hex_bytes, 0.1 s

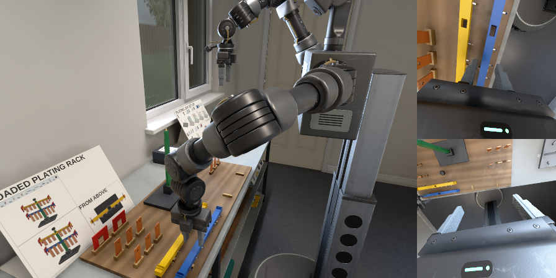R 73 144 1100, 0 100 0, 30 0 95, 110. L -41 561 601, 5 99 13, 93 0 -37, 40. Base. Camera 654, 0 36 93, 100 -1 0

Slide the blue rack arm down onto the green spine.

8008008008008008000008038078B0800800800A38800800800
